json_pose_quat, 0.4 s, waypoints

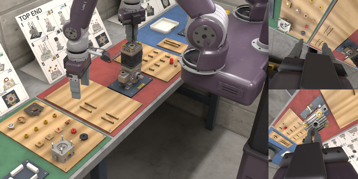R 462 -28 1061, 0 0 -100, 47 88 0, 12. L 422 317 1035, 0 0 -100, 34 -94 0, 68. Base. Camera -291 1036 1771, 46 -66 -59, -82 -58 2
{"right": {"position": [0.462, -0.028, 1.061], "rotation": [0.002, -0.243, -0.970, 0.002], "gripper": 0.012}, "left": {"position": [0.422, 0.317, 1.035], "rotation": [0.000, -0.985, -0.175, -0.001], "gripper": 0.068}, "base": [0.000, 0.000, 0.000]}

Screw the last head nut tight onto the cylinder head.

{"right": {"position": [0.462, -0.028, 1.062], "rotation": [0.002, -0.433, -0.901, -0.002], "gripper": 0.000}, "left": {"rotation": [0.001, -0.985, -0.175, 0.001]}}
